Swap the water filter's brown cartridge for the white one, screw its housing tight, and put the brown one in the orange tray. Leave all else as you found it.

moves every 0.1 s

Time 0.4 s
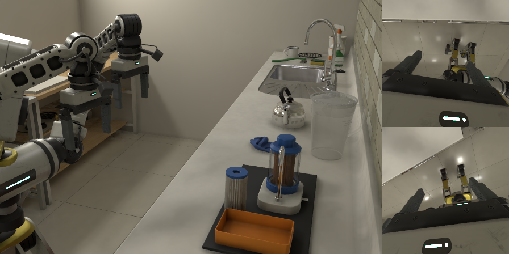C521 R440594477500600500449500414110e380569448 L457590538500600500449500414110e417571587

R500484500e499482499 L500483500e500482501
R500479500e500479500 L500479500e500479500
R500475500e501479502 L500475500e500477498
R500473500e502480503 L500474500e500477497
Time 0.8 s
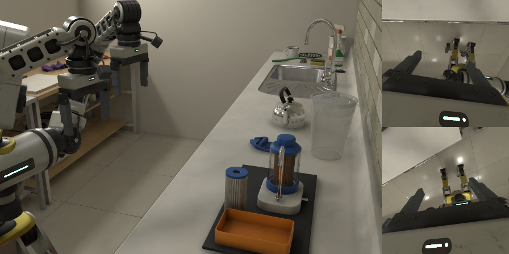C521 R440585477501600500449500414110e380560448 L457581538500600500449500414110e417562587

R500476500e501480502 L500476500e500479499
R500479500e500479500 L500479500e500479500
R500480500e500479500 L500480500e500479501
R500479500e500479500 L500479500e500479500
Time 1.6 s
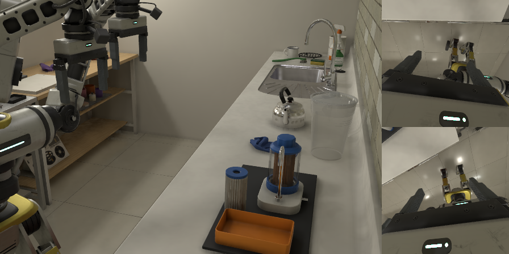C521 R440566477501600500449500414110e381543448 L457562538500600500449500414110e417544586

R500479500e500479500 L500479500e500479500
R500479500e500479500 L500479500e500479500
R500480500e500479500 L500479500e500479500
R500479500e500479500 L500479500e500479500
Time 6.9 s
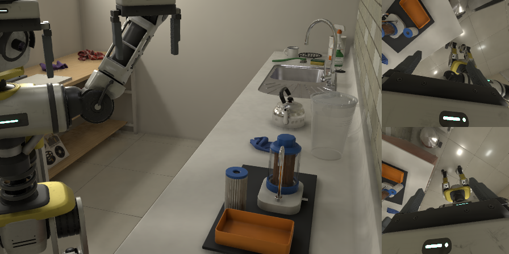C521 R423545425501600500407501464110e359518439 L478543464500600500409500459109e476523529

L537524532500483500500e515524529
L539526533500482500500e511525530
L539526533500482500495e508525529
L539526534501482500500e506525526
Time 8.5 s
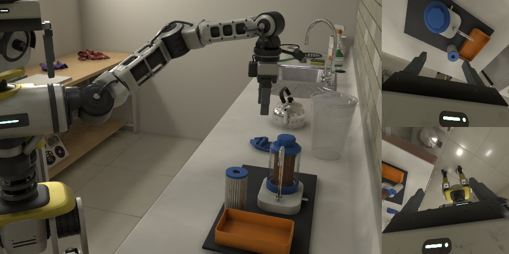C521 R424545425501600500407500464110e359518439 L550589514499600499494499400087e489548549

L547526522501481499500
L540525519501481499500
L531524515501482499500
L518522509500487498500
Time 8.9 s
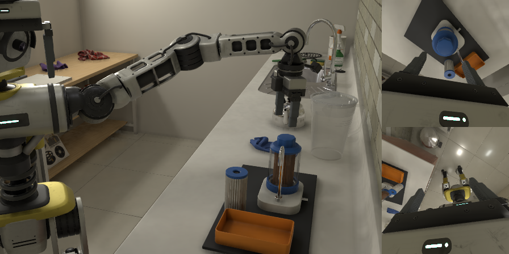C521 R424545425501600500407500464110e359518439 L567600522498600500521500402087e498556540

L507520504500493498500
L501512501500497499500
L500505500
hold
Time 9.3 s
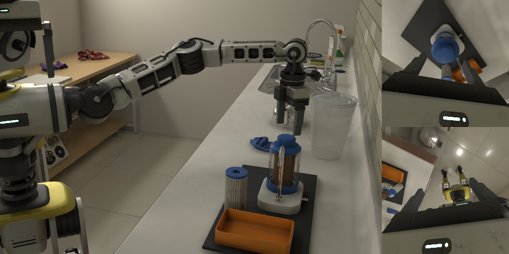C521 R424545425501600500407500464110e359518439 L568606523500600500528500404087e499558541

hold
hold
hold
L500511500500498500500
L499522500500496500500
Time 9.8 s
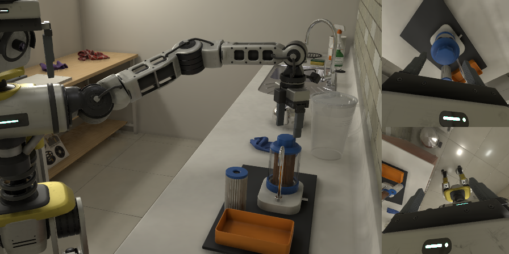C521 R424545425501600500407500464110e359518439 L568609523500600500529500404087e499558541

L498525500500496500500
L499520500500497500500
L499512500500498500500
hold
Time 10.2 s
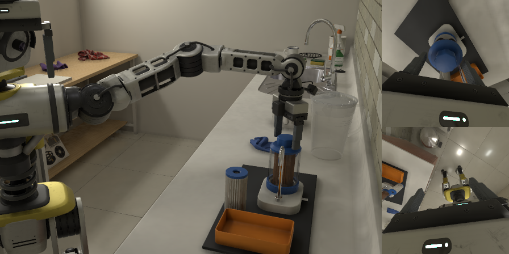C521 R424545425500600500407500464110e359518439 L568616523500600500533500406087e499560543

hold
L500499500500500500460
L500500500500500500460
L500500500500500500460
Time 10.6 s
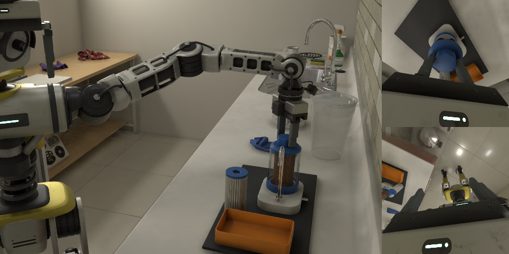C521 R424545425500600500407500464110e359518439 L568616523500600500533500406051e498560543

L500500500500500500486
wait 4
L500500501
hold
hold
L500501501500497500500
L500503501500492500500
L500503501500483500500
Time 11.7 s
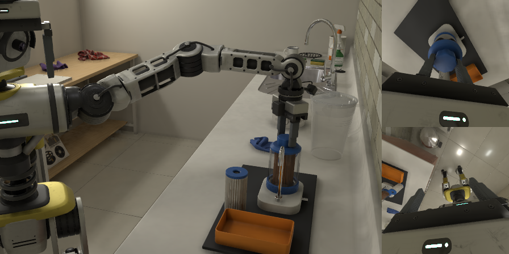C521 R424545425501600500407500464110e359518439 L568616522500600500536500407048e499560543

L500503501500473500500
L500503501500459500500
L500503501500447500500
L500503501500442500500
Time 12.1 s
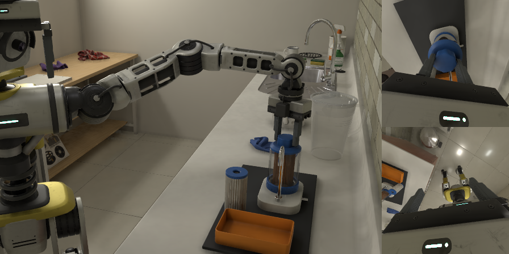C521 R424545425501600500407500464110e359518439 L568616523500600500579500439048e498558542

L500502501500442500500
L500502501500442500500
L500501501500442500500
L500501501500442500500
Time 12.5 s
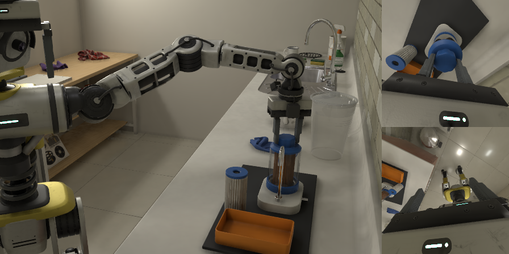C521 R424545425501600500407500464110e359518439 L568616523500600500598500518048e498555541

L500501501500442500500
L500500501500442500500
L500500502500443500500
L500500502500443500500
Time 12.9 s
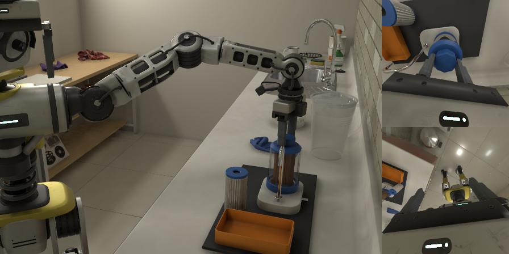C521 R424545425501600500407500464110e359518439 L568615523500600500553500585048e498552539

L500500502500442500500
L500500501500442500500
L500500501500442500500
L500500502499442500500
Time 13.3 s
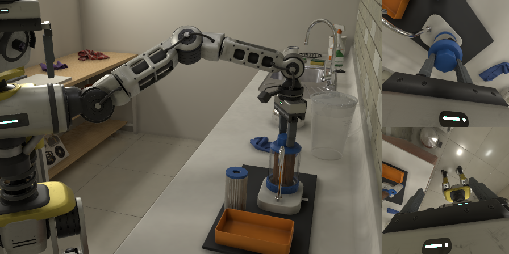C521 R424545425500600500407500464110e359518439 L568615522500600500472500596048e497548535

L500500502499442500500
L500500501500442500500
L499500501500442500500
L499500501500442500500
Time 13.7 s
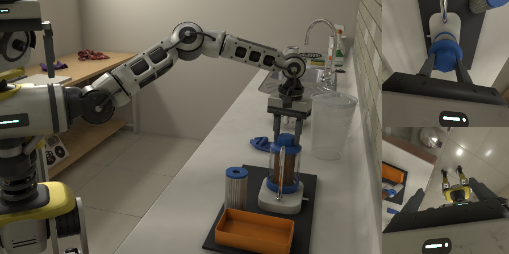C521 R424545425500600500407500464110e359518439 L568615523500600500410500544048e497545531

L499500501500443500500
L499500500500443500500
L499500500500446500513
L499500500500465500500
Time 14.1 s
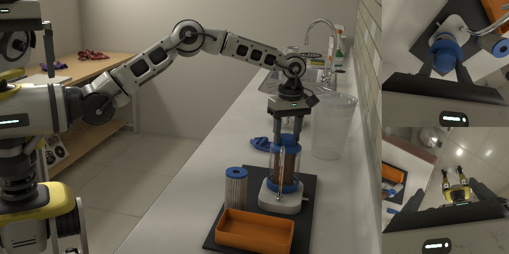C521 R424545425500600500407500464110e359518439 L568615523500600500406500465061e498543526

L500500500500486500500
hold
L500501500500504500500
L500500500500523500500
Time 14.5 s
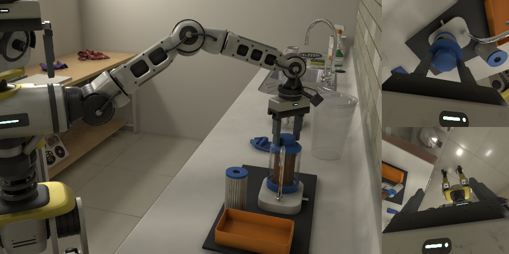C521 R424545425500600500407500464110e359518439 L568615523500600500411500455061e498542525

L500500500500543500500
L500501500500553500500
L500501500500556500500
L500501500500556500500
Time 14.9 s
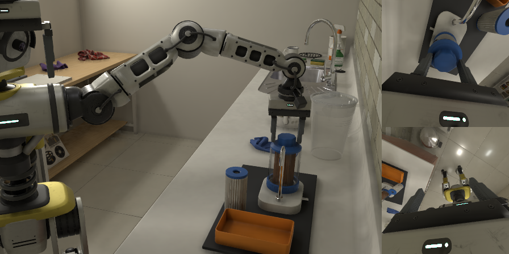C521 R424545425501600500407500464110e359518439 L567615523500600500403500524061e498545530

L500501501500555499500
L500500500500555499500
L500500500500556500500
L500500500500556500500
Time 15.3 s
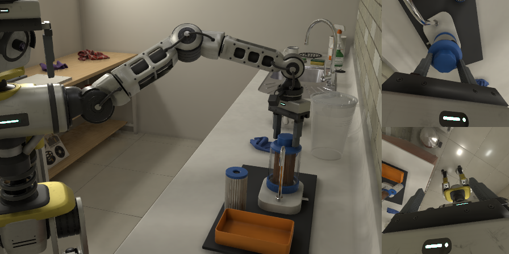C521 R424545425501600500407500464110e359518439 L567615523500600500451500587061e497548534

L501500500500555500500
L500500500500555500500
L500500500500555500500
L500501500500556500500
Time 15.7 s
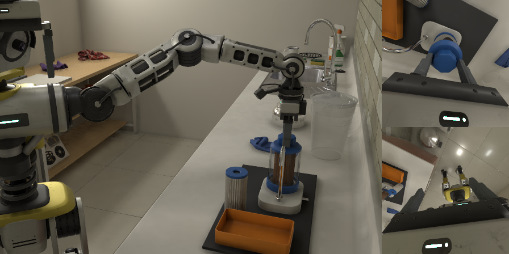C521 R424545425501600500407500464110e359518439 L568616523500600500530500595061e498551538

L500500500500556500500
L500500500500555500500
L500500500500555500500
L500500500500556500500
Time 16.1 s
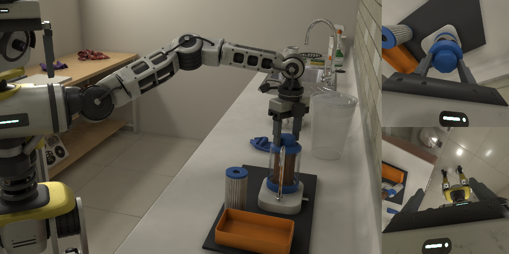C521 R424545425501600500407500464110e359518439 L568616523500600500590500544061e498554540

L500500500500556500500
L500500500500555500500
L500500500500555500500
L500500500500556500500
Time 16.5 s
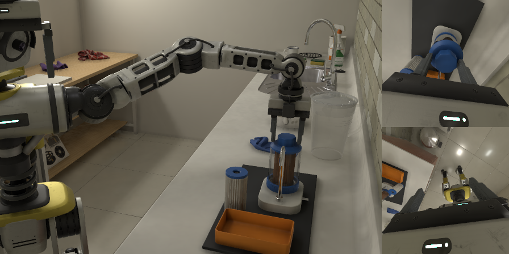C521 R424545425501600500407500464110e359518439 L568616523500600500594500465061e498557542

L500500500500556500500
L500500500500555500500
L500501500500552500500
L500501500500533500500
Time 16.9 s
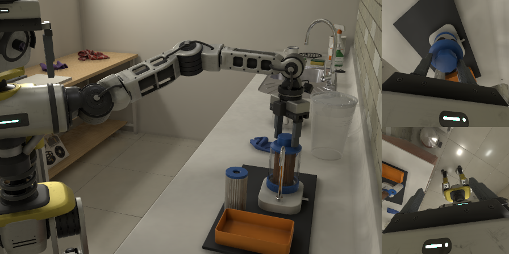C521 R424545425501600500407500464110e359518439 L568616523500600500540500408061e498559543

L500500500500512500500
hold
L500500500500500500476
L500500500
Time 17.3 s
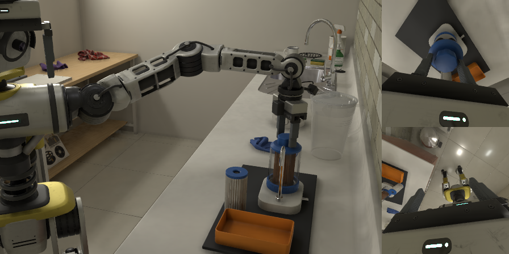C521 R424545425501600500407500464110e359518439 L568616523500600500529500404049e498560543

hold
hold
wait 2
L500500501500477500500
L500500501500454500500
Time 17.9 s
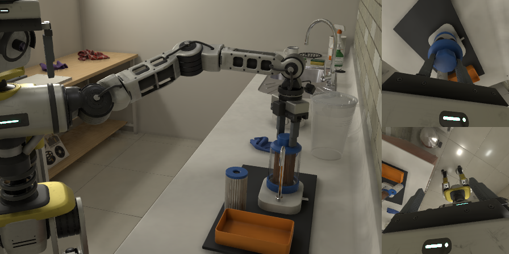C521 R424545425500600500407500464110e359518439 L568616523500600500549500413048e498559543

L500500501500444500500
L500500501500443500500
L501500501500443500500
L501500501500443500500
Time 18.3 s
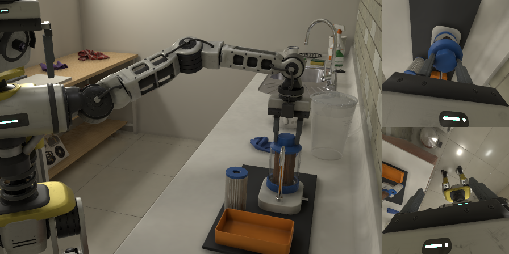C521 R424545425501600500407500464110e359518439 L568615522500600500594500467048e498557542

L501500501500443500500e500496497
L501500501500443500500
L500500502500443500500
L500500502500443500500
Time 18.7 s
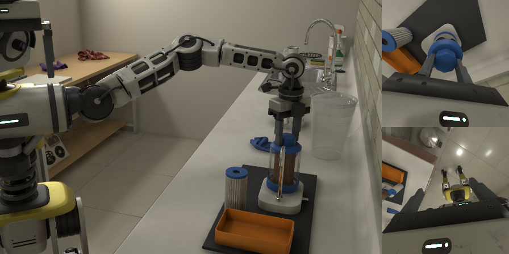C521 R424545425501600500407500464110e359518439 L568615522500600500588500547048e498555540

L500500502500443501500
L500500502500443501500
L500500502500443500500
L500500502500443500500
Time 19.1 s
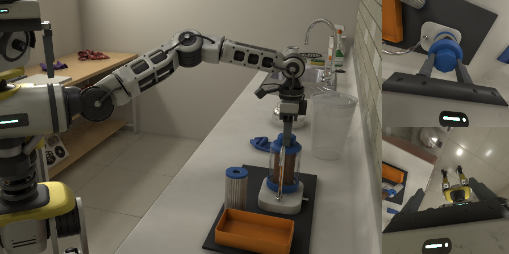C521 R424545425500600500407500464110e359518439 L568615523500600500516500599048e498551538

L500500502500443500500
L499500502499443500500
L499500502499443500500
L499500502500443500500
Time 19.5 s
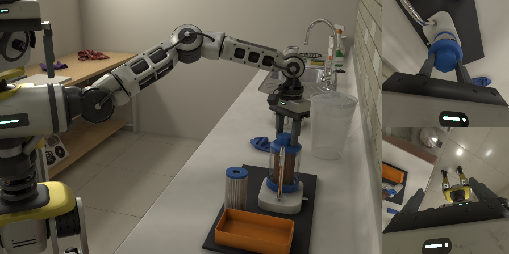C521 R424545425500600500407500464110e359518439 L568615523500600500438500579048e497548534

L499500501500443500500
L499500501499443500500
L499500501499443500500
L499500501500443500500
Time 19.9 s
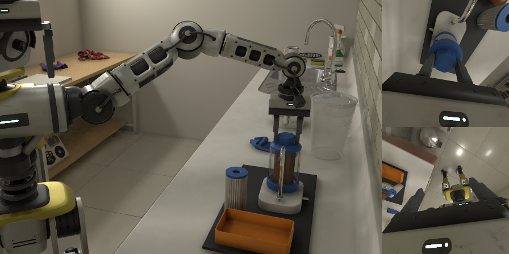C521 R424545425500600500407500464110e359518439 L568615523500600500402500518048e497545530

L499500501500443500500
L499500501500447500513
L499500501500466500500
hold
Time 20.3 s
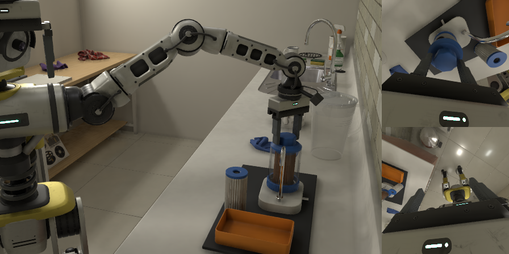C521 R424545425501600500407500464110e359518439 L567615523500600500414500450061e497542526

L500500499500497500500
L500501499501503500500
L501500500501523500500
L501500500500543500500
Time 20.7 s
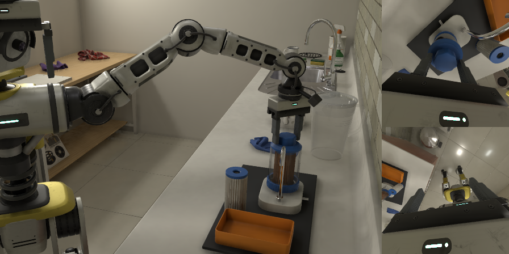C521 R424545425501600500407500464110e359518439 L568615523500600500405500469061e498543526

L501500500499553500500
L500500500500555500500
L500500500500556500500
L500500499500556500500
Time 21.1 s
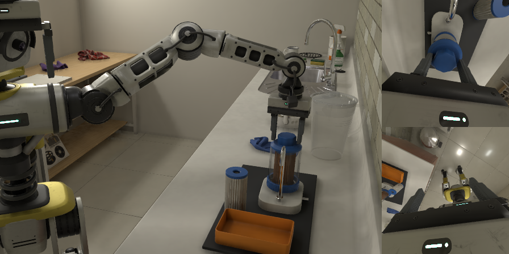C521 R424545425501600500407500464110e359518439 L568615523500600500412500548061e497546531

L500501500500555500500
L500501500500555500500
L500500500500555500500
L500500500500555500500
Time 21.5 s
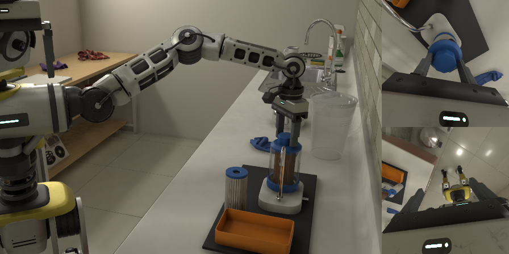C521 R424545425501600500407500464110e359518439 L568615523500600500474500597061e498549535

L500500500500556500500
L500500500500556500500
L500500500500555500500
L500500500500555500500
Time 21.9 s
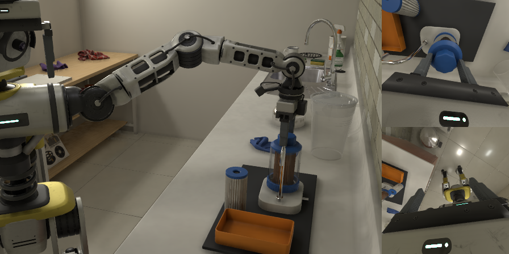C521 R424545425501600500407500464110e359518439 L568615523500600500552500585061e498552538

L500500500500555500500
L500500500500555500500
L500500500500556500500
L500500500500556500500
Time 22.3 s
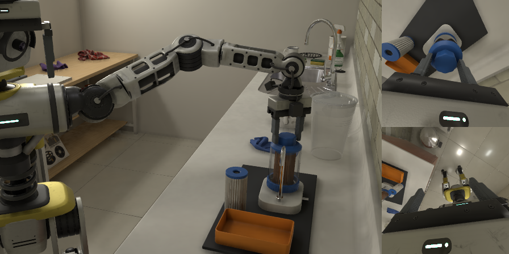C521 R424545425501600500407500464110e359518439 L568615523500600500595500530061e498555541

L500500500500555500500
L500500500500555500500
L500500500500555500500
L500500500500556500500
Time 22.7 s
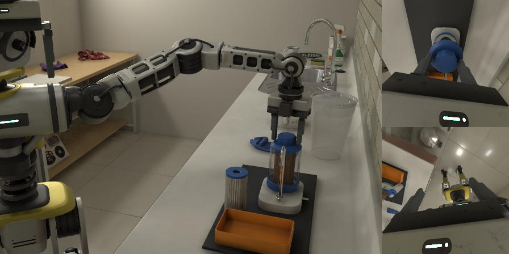C521 R424545425501600500407500464110e359518439 L568615523500600500582500443061e498558542

L500500500500556500500
L500500500500552500500
L500501500500532500500
L500500500500512500500
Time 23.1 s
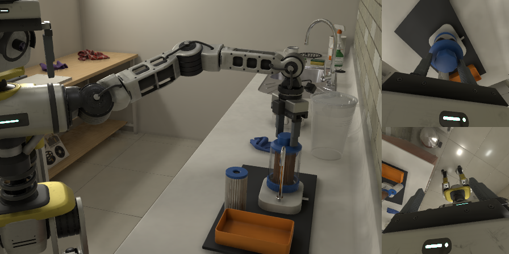C521 R424545425501600500407500464110e359518439 L568615523500600500536500407061e498560543

hold
L500500500500500500476
hold
hold
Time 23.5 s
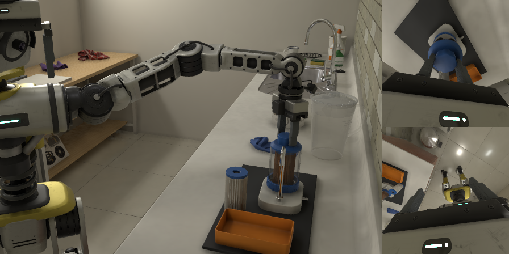C521 R424545425500600500407500464110e359518439 L568615523500600500535499406048e498560543

hold
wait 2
L500500501501477501500
L500500501501454501500
L500500501501445501500
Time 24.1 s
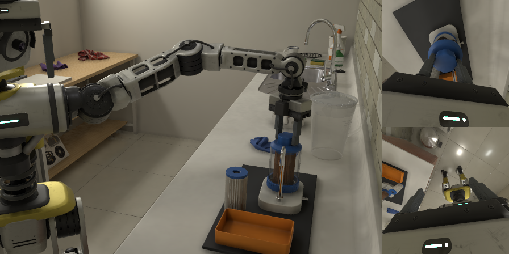C521 R424545425501600500407500464110e359518439 L568615523500600499571499429048e498559543

L500500501501445500500
L500500501501444501500
L500500501500444501500
L500500501500445501500
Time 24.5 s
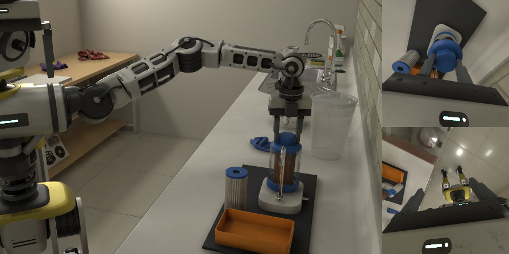C521 R424545425501600500407500464110e359518439 L568615523500600500600500502048e498556541

L500500501500445501500e500497497
L500500502500444501500
L500500502500444501500
L500500502500444501500
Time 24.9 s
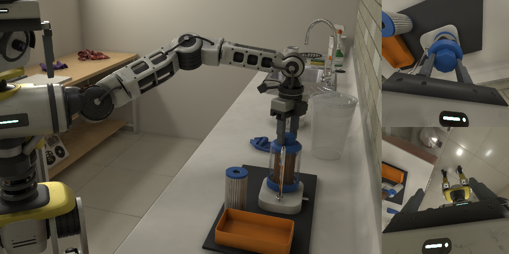C521 R424545425501600500407500464110e359518439 L568615523501600500567500574048e498554540

L500500502500444501500
L500500502500444501500
L500500502500445501500
L499500502499445501500
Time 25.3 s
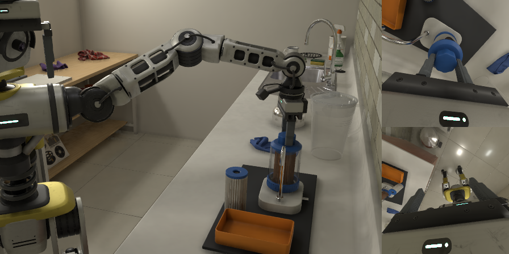C521 R424545425501600500407500464110e359518439 L568615523500600500502500600048e498551537

L499500501499444500500
L499500501500444500500
L499500501500444500500
L499500501499444500500
